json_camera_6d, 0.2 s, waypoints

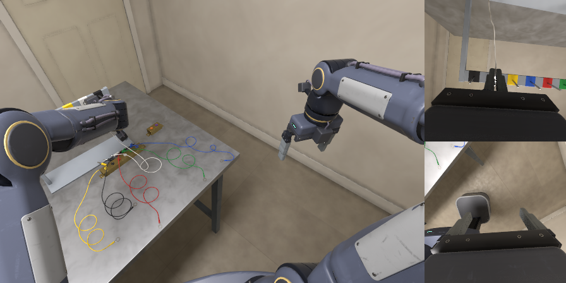R 243 24 614, 0 67 74, 97 -19 18, 110. L -400 -106 746, -66 -17 73, -67 56 -48, 4. Camera 1540, 0 -67 -74
{"right": {"position": [0.243, 0.024, 0.614], "rotation": [-0.260, -0.715, 0.649, 0.966, -0.192, 0.175], "gripper": 0.110}, "left": {"position": [-0.400, -0.106, 0.746], "rotation": [0.327, 0.810, 0.487, -0.674, 0.561, -0.481], "gripper": 0.004}}

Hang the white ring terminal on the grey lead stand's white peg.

{"right": {"position": [0.243, 0.024, 0.614], "rotation": [-0.260, -0.716, 0.648, 0.966, -0.192, 0.175], "gripper": 0.110}, "left": {"position": [-0.400, -0.106, 0.746], "rotation": [0.334, 0.811, 0.480, -0.672, 0.562, -0.482], "gripper": 0.014}}
